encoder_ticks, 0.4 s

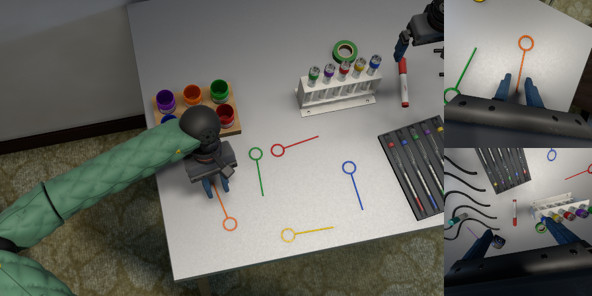R joints 98 65 -88 112 -83 97 -132, 699 -373 241, 0 0 -100, 0 100 0, 110. L joints 68 45 -80 120 -81 95 -95, 554 114 18, -42 -7 -90, -17 98 0, 30. Torso joints 596. Camera 126 167 1417, 35 -6 -93, -20 -98 -2
3168,2785,1047,3327,1101,3155,547,110,2827,2558,1134,3408,1123,3129,964,30,596

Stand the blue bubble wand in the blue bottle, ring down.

3168,2785,1047,3326,1101,3155,547,110,2871,2507,1128,3486,1017,3135,1066,37,596
